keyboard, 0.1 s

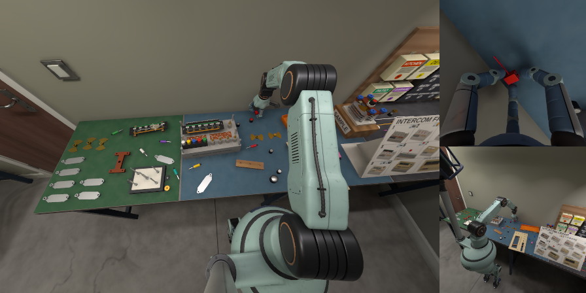R 235 695 650, -1 99 14, -82 7 -57, 30, tips 0 -23 146, 20 11 146, -20 12 147. Base. Head -5 60. Camera 713, 0 87 50, 100 0 0

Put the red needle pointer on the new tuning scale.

> x2 thumb 0 2 0 index -2 -1 0 middle 2 -1 1
